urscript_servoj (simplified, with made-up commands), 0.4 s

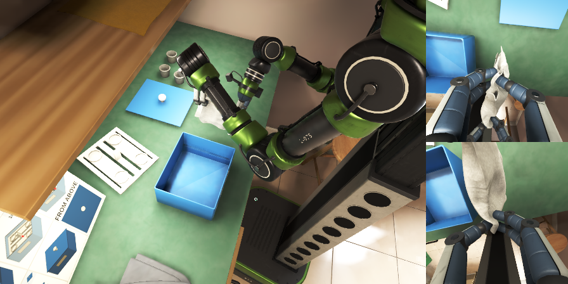R joints -25 -14 128 34 -90 119, 350 -34 213, 10 1 -99, 1 -100 -1, 0, tips 0 -11 142, 12 2 144, -12 2 144. L joints -21 10 102 37 -91 131, 482 -11 212, -9 -3 -100, 17 -98 2, 0, tips 0 6 141, 12 -8 145, -12 -6 144. Torso joints 760. Base. Camera 183 618 934, 21 -54 -81, -88 -47 9
right: servoj([-0.4324, -0.2494, 2.2395, 0.5991, -1.5714, 2.0834])
right: rq_move(255)
right: set_thumb([0.000, -0.011, 0.142])
right: set_index([0.012, 0.002, 0.144])
right: set_middle([-0.012, 0.002, 0.144])
left: servoj([-0.3633, 0.1800, 1.7761, 0.6408, -1.5963, 2.2777])
left: rq_move(255)
left: set_thumb([0.000, 0.006, 0.141])
left: set_index([0.012, -0.008, 0.145])
left: set_middle([-0.012, -0.006, 0.144])
set_torso([0.760])
set_base([0.000, 0.000, 0.0000])

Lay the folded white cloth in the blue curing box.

right: servoj([-0.6649, -0.0932, 2.2851, 0.4994, -1.6346, 2.3641])
right: set_thumb([0.000, 0.005, 0.134])
right: set_index([0.012, -0.012, 0.136])
right: set_middle([-0.012, -0.012, 0.137])
left: servoj([-0.1998, 0.1614, 1.9904, 0.7122, -1.8321, 2.2845])
left: set_thumb([0.000, -0.010, 0.133])
left: set_index([0.012, 0.008, 0.137])
left: set_middle([-0.012, 0.007, 0.138])
